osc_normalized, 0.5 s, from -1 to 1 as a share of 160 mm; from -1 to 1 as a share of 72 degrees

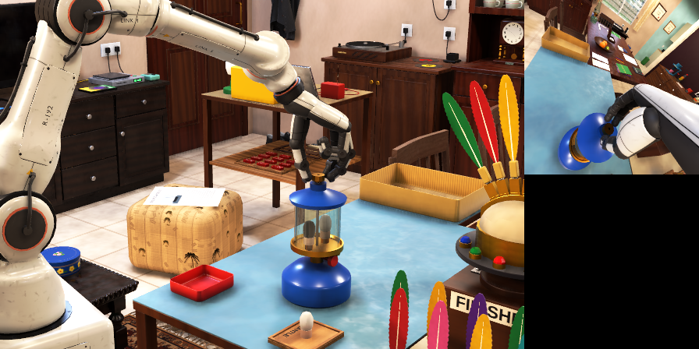R 726 4 1069, -1 2 -100, 96 -28 -1, 31, tips 21 40 177, 34 93 178, 9 92 178, -14 57 94, -30 55 84. Camera -313 -1223 1549, 56 77 -29, 81 -59 0

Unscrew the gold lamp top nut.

[0.001, 0.001, 0.002, -0.001, -0.001, -0.563, 0.54, 0.000, 0.000, 0.000, 0.000, 0.000, 0.000, 0.000, 0.000, 0.000, 0.000, 0.000, 0.000, 0.000, 0.000, 0.000]
